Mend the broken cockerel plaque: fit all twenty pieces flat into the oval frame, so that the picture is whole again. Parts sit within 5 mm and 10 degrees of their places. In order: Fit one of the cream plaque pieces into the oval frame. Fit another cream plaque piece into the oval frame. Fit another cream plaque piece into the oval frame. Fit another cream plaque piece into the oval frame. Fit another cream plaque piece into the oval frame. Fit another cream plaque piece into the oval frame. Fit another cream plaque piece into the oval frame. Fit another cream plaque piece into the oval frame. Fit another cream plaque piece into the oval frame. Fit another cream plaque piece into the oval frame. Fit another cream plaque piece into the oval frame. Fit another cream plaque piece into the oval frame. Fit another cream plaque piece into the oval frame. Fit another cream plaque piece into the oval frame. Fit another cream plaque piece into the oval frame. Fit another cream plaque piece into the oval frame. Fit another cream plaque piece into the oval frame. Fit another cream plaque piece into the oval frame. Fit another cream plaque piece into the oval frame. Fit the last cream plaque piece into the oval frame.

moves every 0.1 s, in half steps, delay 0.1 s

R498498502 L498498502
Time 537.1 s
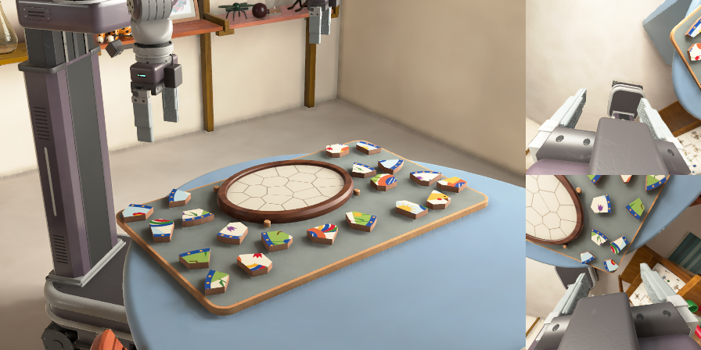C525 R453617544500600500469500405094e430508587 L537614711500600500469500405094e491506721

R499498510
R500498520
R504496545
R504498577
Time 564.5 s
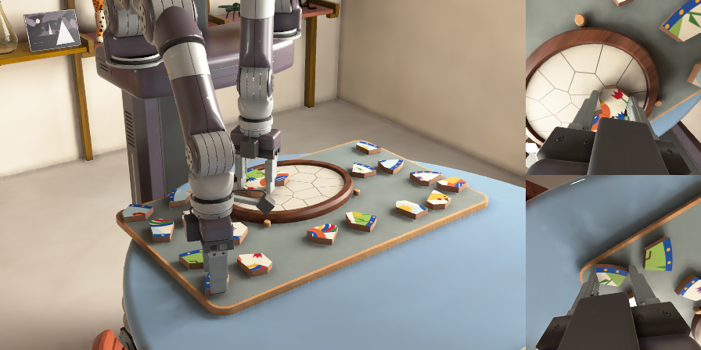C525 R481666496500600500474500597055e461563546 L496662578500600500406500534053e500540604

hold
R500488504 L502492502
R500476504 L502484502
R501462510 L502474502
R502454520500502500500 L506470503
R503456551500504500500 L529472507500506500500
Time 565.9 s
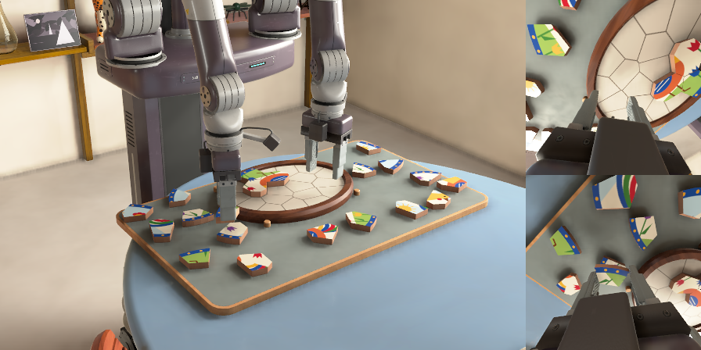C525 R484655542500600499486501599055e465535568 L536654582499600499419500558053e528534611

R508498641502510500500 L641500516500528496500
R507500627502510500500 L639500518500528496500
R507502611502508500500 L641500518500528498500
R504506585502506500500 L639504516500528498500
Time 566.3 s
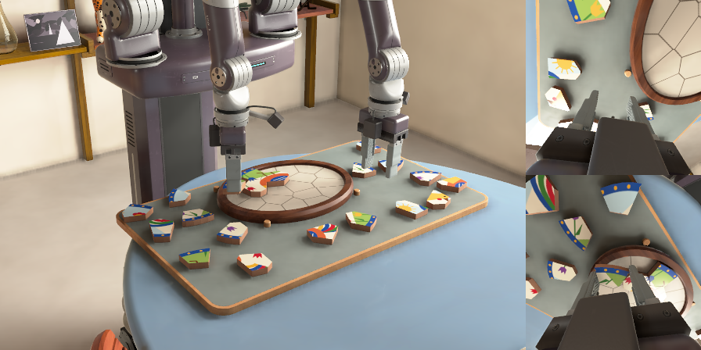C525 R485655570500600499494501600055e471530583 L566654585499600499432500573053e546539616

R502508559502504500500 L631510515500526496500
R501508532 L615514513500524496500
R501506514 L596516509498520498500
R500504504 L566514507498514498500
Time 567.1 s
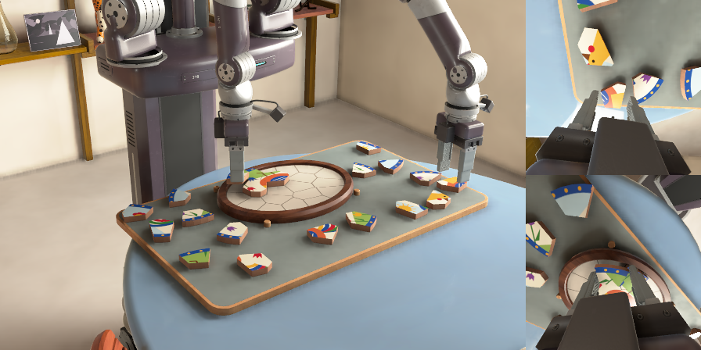C525 R486657584500600500496500600055e474531591 L603659589500600500454500589053e565555623

hold
hold
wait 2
R498498500 L496498500
R496500498
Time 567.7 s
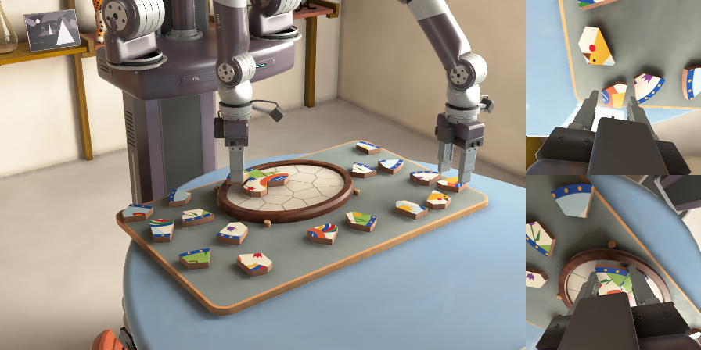C525 R486657584500600500496500600055e474531591 L603659589501600500453501588053e565555623

hold
L498498500
hold
hold
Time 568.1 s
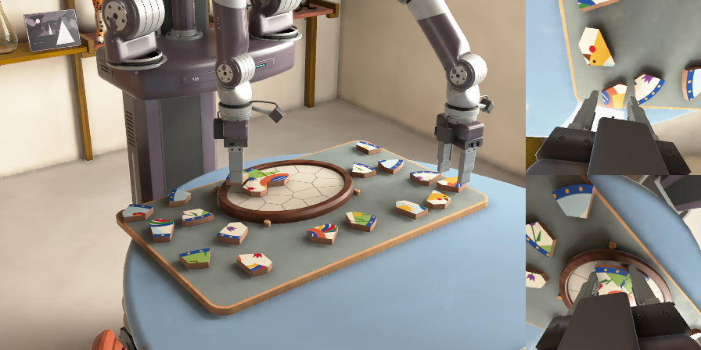C525 R486658584500600500496500600055e474531591 L603659589501600500453501588053e565555623

R498498502500502500500 L498500500
R498500502 L498504500500498500500
R498504502 L498508500
R498506502e496508502 L500512500500498500500e502506498
R500506500e494510503 L500514502
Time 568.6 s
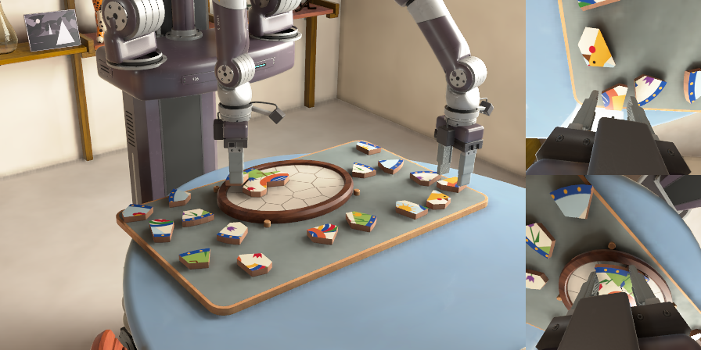C525 R486658584500600500497500600055e475532591 L603661589500600500453500588053e565557623

R500508500e498510502 L498514502e504510498
R500508502 L498512502
R500506502 L498504500
L498504502
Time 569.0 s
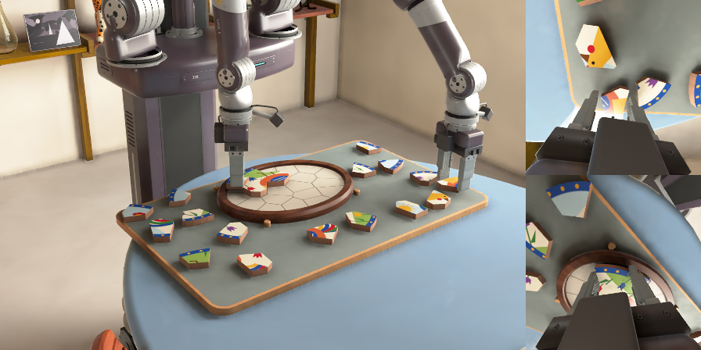C525 R486660584500600500497500600055e474534591 L603664589500600500452500588053e566558622

R498502500
hold
hold
hold
R498498502500500500510 L498498500500498500482
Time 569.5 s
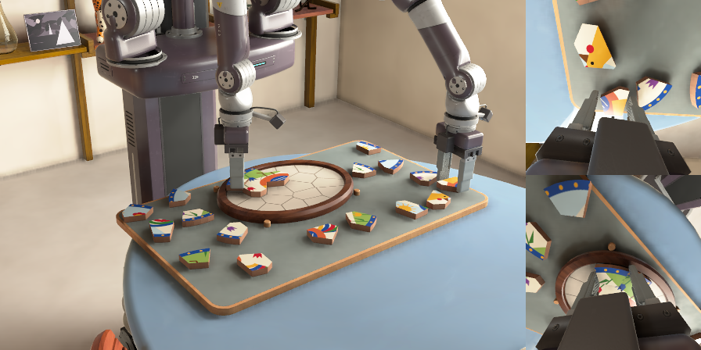C525 R486661584500600500497500600055e475535591 L603664589500600500452500588053e566559622

R498498502500500500505
hold
hold
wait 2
R498494500 L498488502
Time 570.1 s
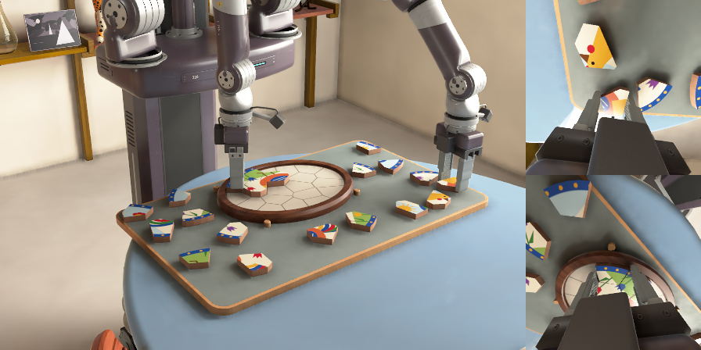C525 R486661584500600500497500600060e475535591 L603664589500600500451500587045e566559622

R498488500500498500500 L498478502
R499482494500490498500 L492464499500496500500
R498478484500478498512 L482456498500488500500
R498480464500454500500 L454456495500468500500
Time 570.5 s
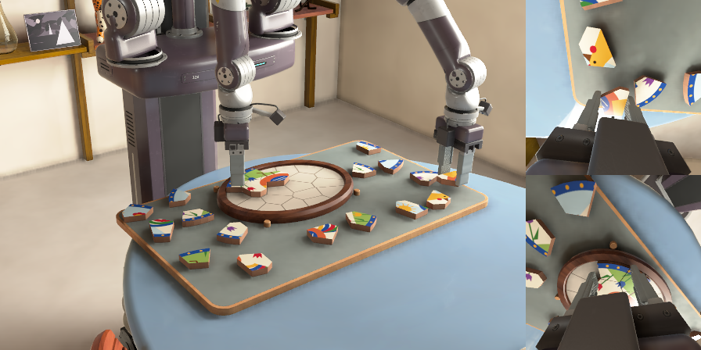C525 R486658583500600500492500600061e473533591 L603659589500600499450501586045e565556623

R497484447500430500500 L424468493500444500500
R497490433500412500500 L397480488500422500500
R495496427498404500500 L379490486500408502500
R495498425498400500500 L371496487500402502500
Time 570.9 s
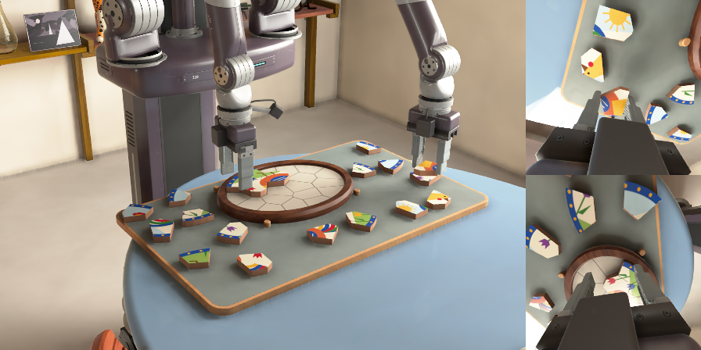C525 R486656571500600501443500582072e470531586 L586654587501600499417502556045e557544621

R498498423498398500500 L366498489500400502500
R500498424498398500500 L367498487500398502500
R500500424498400500500 L367498487500398502500
R497504425498400500500 L367498487500398502500
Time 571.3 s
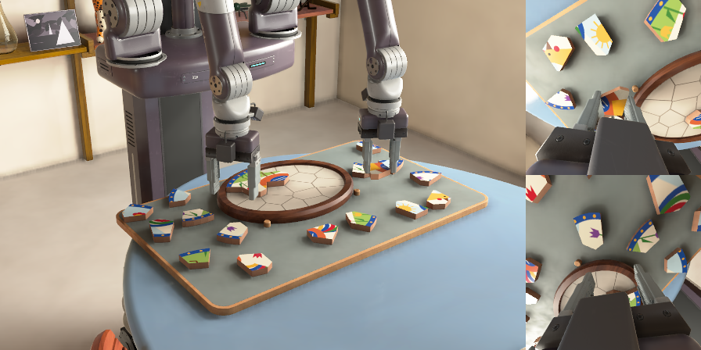C525 R486656555500600500403500523072e467534577 L559654584501600500401501486045e543537615

R497510429498404500500 L367498487500398502500
R498514438498416500500 L369498487500400504500
R499516448498432500500 L372500489498402502500
R499514466498452502500 L384500491498410502500
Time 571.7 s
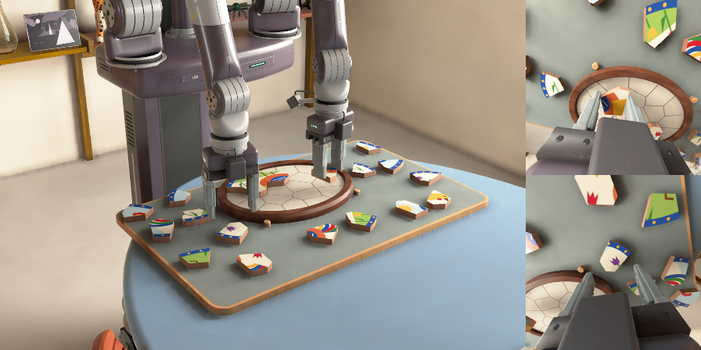C525 R485658541500600501408501460072e466538569 L532654581501600500435500424045e526534610

R500510480498470500500 L398502490500422502500
R501506492498484500500 L422504494500442504500
R500504498 L446508497500460502500
L472508499500478502500
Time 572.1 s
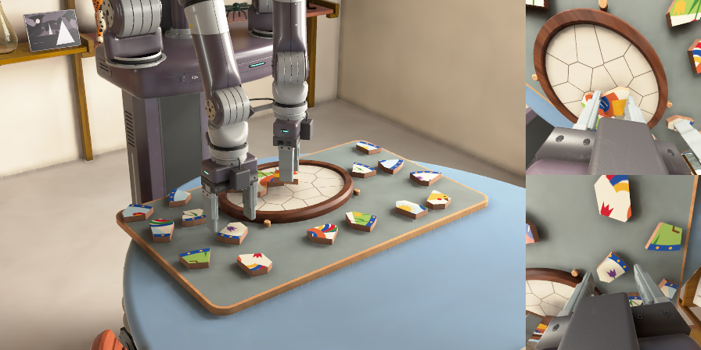C525 R485661536500600500418500442072e466542566 L512655579500600500480500402045e512534607

L488506501500490500500
hold
L500502502
hold
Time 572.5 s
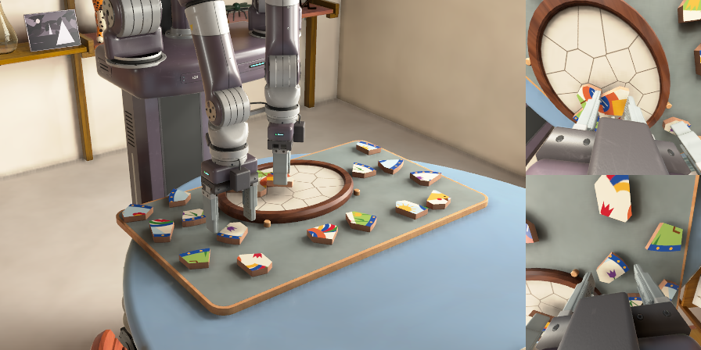C525 R485661536500600500418500442072e466542566 L510656579500600500487500401045e509535607

hold
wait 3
R502496502 L502498502
hold
R502498504
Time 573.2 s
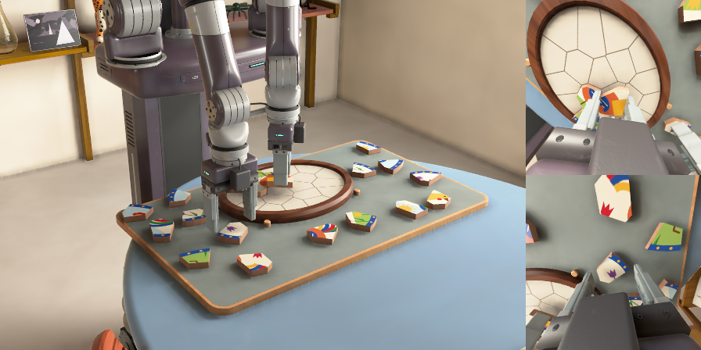C525 R486661536500600500418500442072e466542566 L510656579500600500487500401045e509535606

hold
hold
R500500502 L500498504
R500504502500498500500 L502500504
R500510504 L502502504
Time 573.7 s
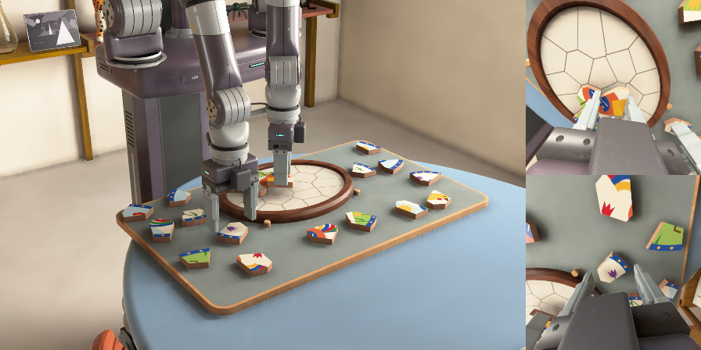C525 R486661537500600500418500442072e466542566 L510656579500600500487500401045e509535606

R500514504500498500500 L500504502
R500516502500498500500 L500506502
R500516502 L498508502
R500512502 L498508504
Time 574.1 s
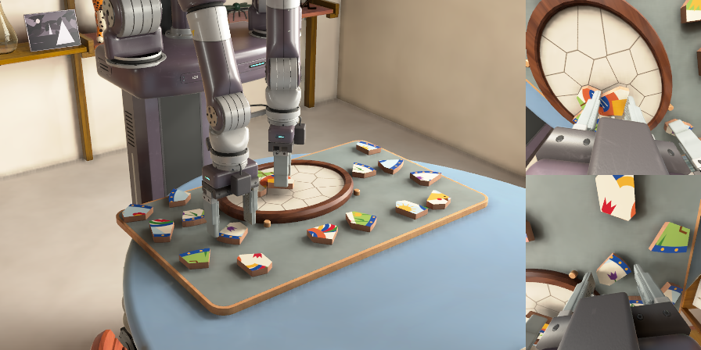C525 R486664537500600500419500441072e467545565 L510657579500600500487500401045e510536606

R500506502 L498508504
R500502502 L500504504
L500502502
hold
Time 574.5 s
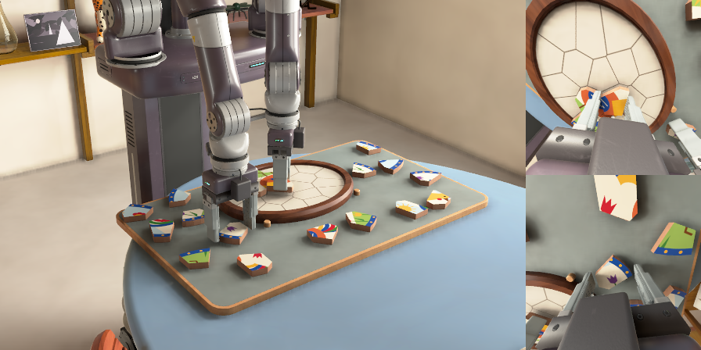C525 R486666537500600500419500441072e467546564 L510659580500600500487500401045e509538605

hold
R500498502500500500481 L500498502498500500510
L500498502498500500505
hold
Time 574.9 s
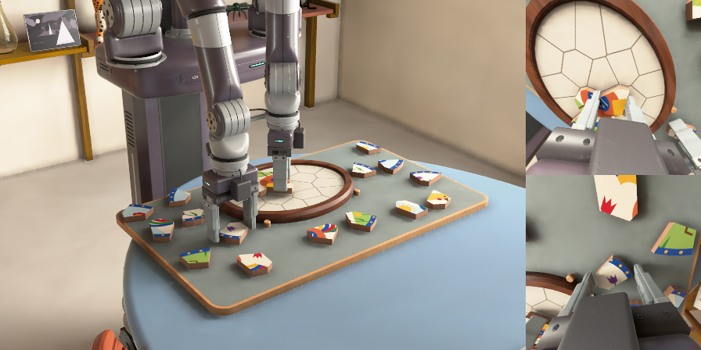C525 R486666537500600500419500441071e467547564 L510660580500600499487500401055e509538605

hold
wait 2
R500488502 L502494502
R500478502 L502488502
R500464502 L508480497500508500500
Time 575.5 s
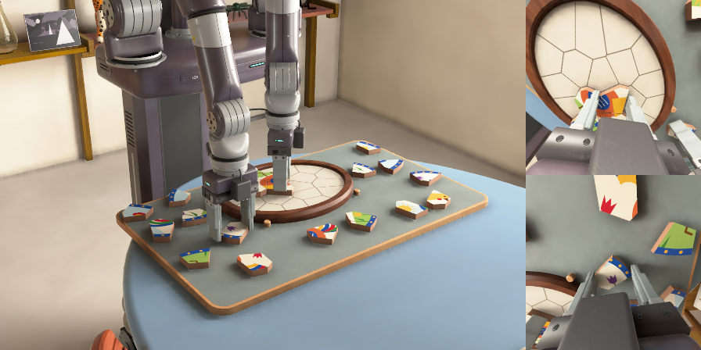C525 R486666537500600500419500441062e467546564 L510659580500600499487499401050e509537605

R502454504 L521478486500520500516
R503458508 L546480466500540500500
R506470521500504500500 L567484450500562500500
R514482546500510500500 L585490438500578500500
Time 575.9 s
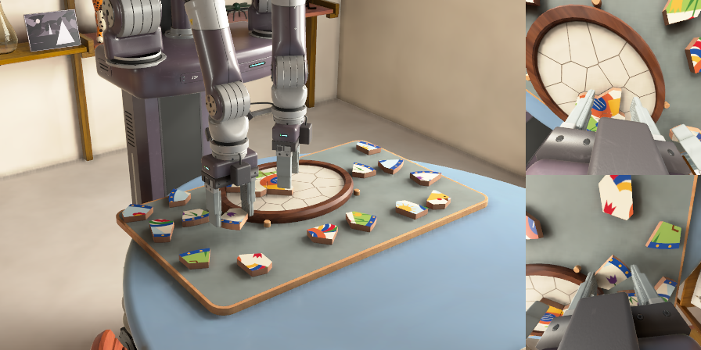C525 R486658538500600500419500441062e466540567 L515655576500600499472499404066e513536606

R523490573500518500500 L593496431500586500500
R527498591500520500500 L595504431500588500500
R529500595502522500500 L593508433498586498500
R524504579502518500500 L582512440498574498500
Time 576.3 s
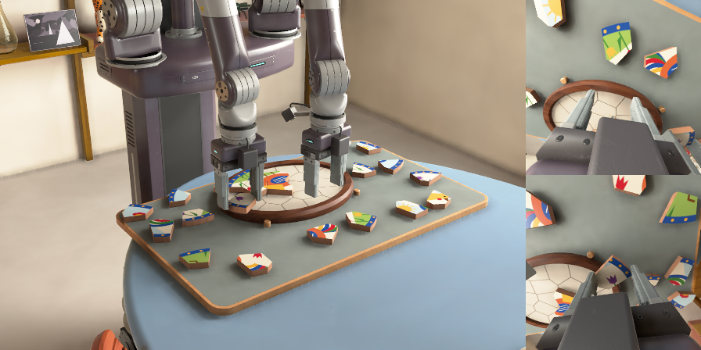C525 R490656551500600499413500450062e469535575 L534655562499600500423499437066e524543603

R516506558502514500500 L567516450498562498500
R509508531 L546516466498544498500
R503506514 L528512479498528498500
R499504506 L513506489
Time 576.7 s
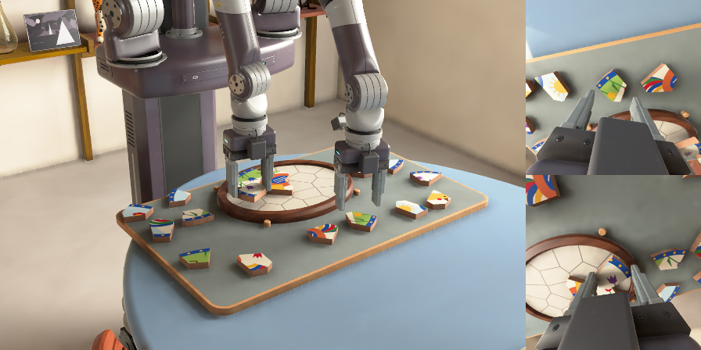C525 R494657563500600500409500459062e473535581 L548658551500600500403500477066e532555601

L502504498
L498502502500500500500
hold
hold
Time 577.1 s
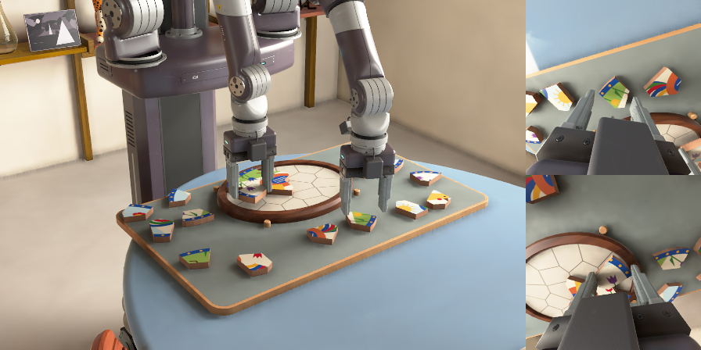C525 R494658563500600500409500459062e474536581 L550659549500600499402500483066e533557600

hold
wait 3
R498500502498502500500 L500500502
R498502502 L500504502
R498504502 L500510502
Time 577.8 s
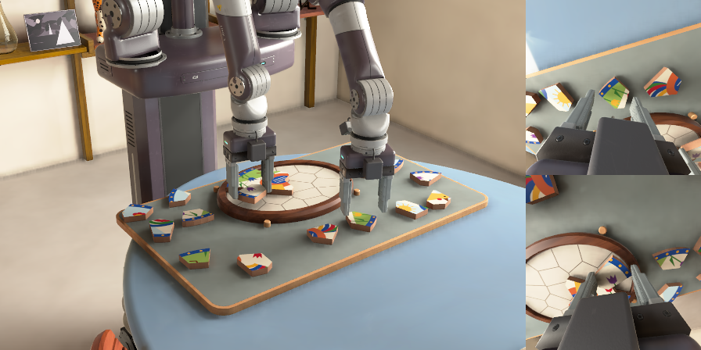C525 R494658563500600500408500460062e474536581 L550659549500600500402500483066e533558600

R500506502 L500514500
R500510502 L500516500
R500512504 L500516502
R500512504 L500512502
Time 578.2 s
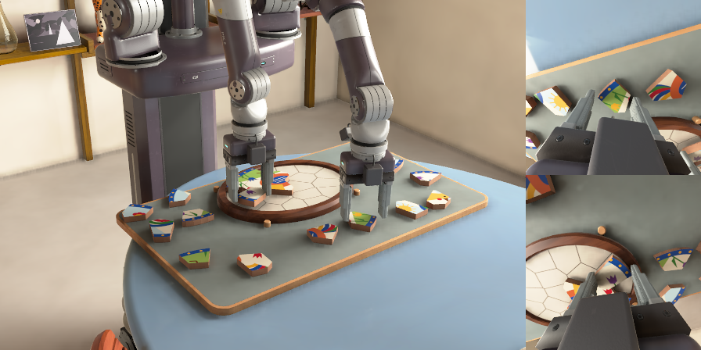C525 R494660564500600500408500460062e474537581 L550663549500600500402500483066e533560599

R500510502 L500506502
R500506502 L498502502
hold
hold
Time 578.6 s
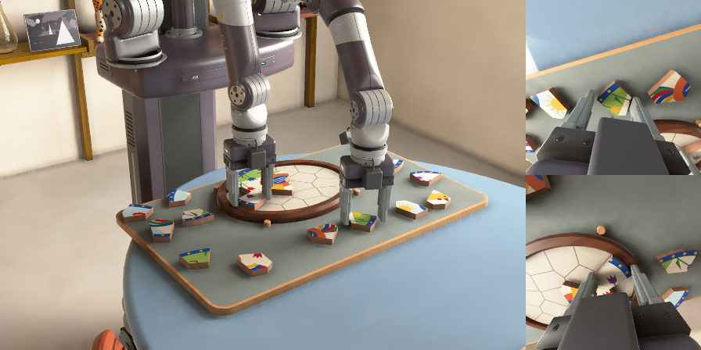C525 R494663564500600500408500460062e475539580 L550665549500600500402500483066e533562599

hold
R500498500500500500510 L500498502498500500481
R500498500500500500505
L500498502500500500500
hold
